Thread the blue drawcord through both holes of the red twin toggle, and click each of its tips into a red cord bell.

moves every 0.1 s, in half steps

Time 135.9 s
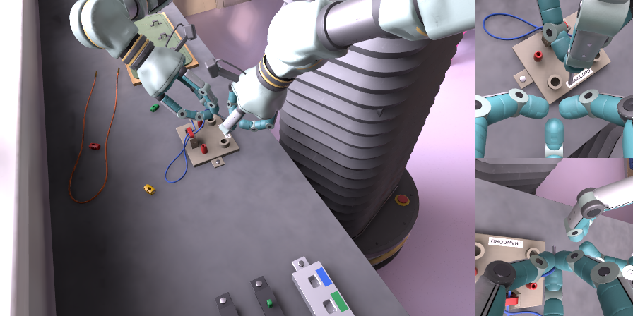C548 R478605377566574488504481402000t500493647i507504647m492504647e444574453 L490610370452584526472457586012t500514632i512493632m487493633e563522316

R495498490501484538500 L489504467539508519500e542532473
R497498492501488532500 L490500473531506517500e530520482
R498498494502490526500 L488500479525502516500e525538484
R498498496500490524500 L487498483519500514500e544580475
R498498494500490526500 L489500483521502514500e569630469
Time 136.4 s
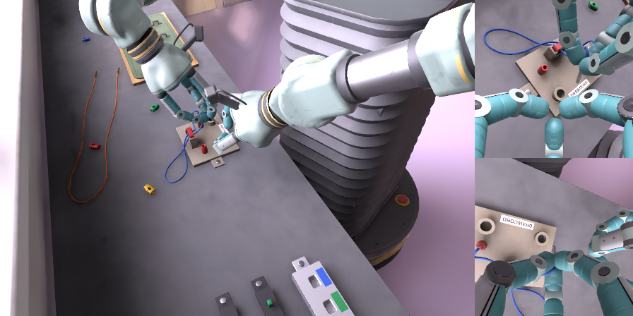C548 R477606376549587494516484403000t500493647i507504647m492504647e443567448 L487611365446571545480438576012t500514632i512493632m487493633e571529311

R497498492499488532500 L490502475529504516500e582666475
R497498488501486538500 L491502467533506519500e583670489
R495498488501484542500 L493504467533506519500
R495498488500482544500 L494500473529504516500
R495500490501482542500 L495500484521504514500
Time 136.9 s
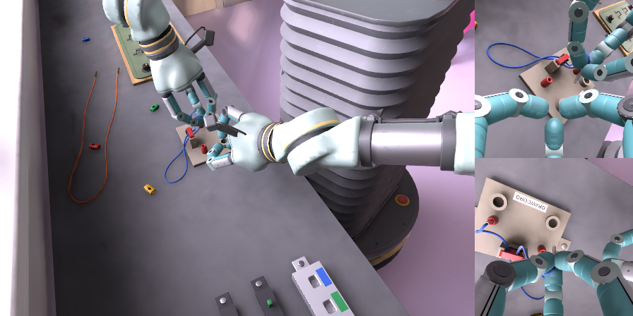C548 R475606373524597498530491405000t500493647i507504647m492504647e442560441 L484611359440553560490421560012t500514632i512493632m487493633e585559308

R495504492501484540500 L497498490513502509500
R496510494501486534500
R498516496500490526500
R500520498501494518500
R500520500
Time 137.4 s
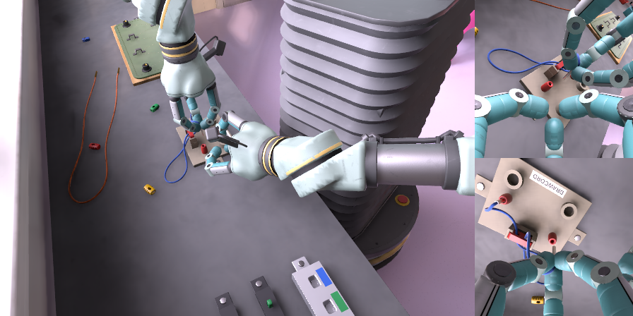C548 R473609372503600500540499408000t500493647i507504647m492504647e443556436 L484611358439547564494417555012t500514632i512493632m487493633e587565310

R500518500
R500512502
hold
hold
hold
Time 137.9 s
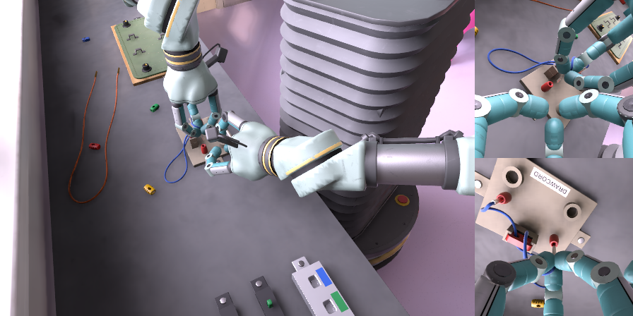C548 R473612372500600500541500409000t500493647i507504647m492504647e444557435 L484611358439547563494417556012t500514632i512493632m487493633e587565310

hold
hold
hold
R500498502 L498498504
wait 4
R502498502498498502500
R502500502494498504500
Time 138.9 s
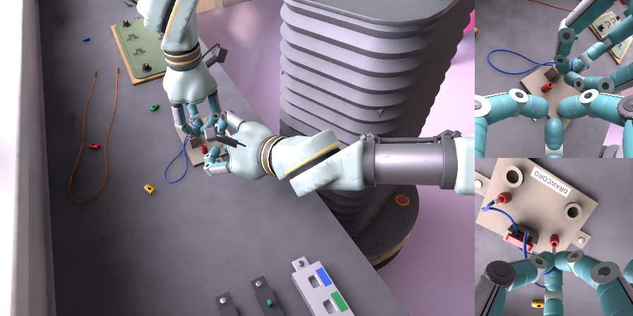C548 R473612372500600500541500409000t500493647i507505647m492504647e444557435 L483611358439547563494417556012t500514632i512493632m487493633e587565310

R502504504490498505500
R502506504487500507500
R504508504485500507500 L502496504
R504510502485500507500
R502514504
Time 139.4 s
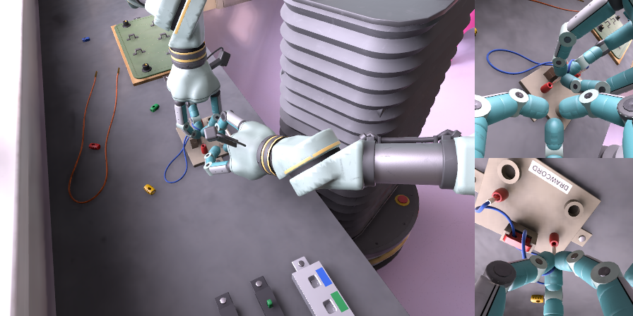C548 R473614372495600492541494409000t500493647i507505647m492504647e443560439 L483611358439547563494417555012t500514632i512493632m487493633e587565310

R502514502494500504500
R502514502
R502514502
R502516502
R502516502
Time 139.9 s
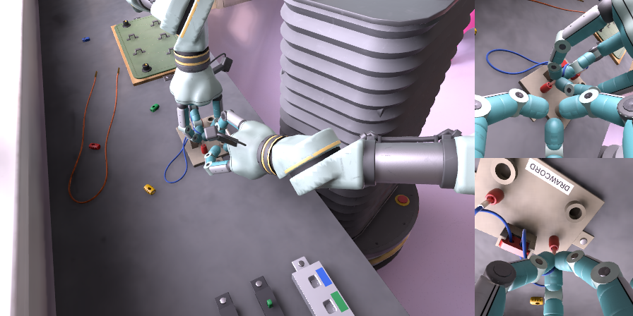C548 R473616372494599489541492409000t500493647i506505647m492504647e443562440 L483611358439547563494417556012t500514632i512493632m487493633e587565310

R502514502
R502514502
R500514502
hold
hold
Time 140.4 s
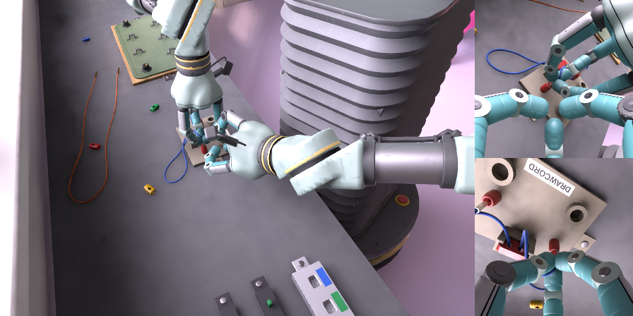C548 R473618372494599489541492409000t500494646i506505647m492504647e444563440 L483611358439547563494417556012t500514632i512493632m487493633e586565310

R502506502
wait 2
R502504502
R502502502
R502498502
R502494502
R502492502
R502488502
R502488502
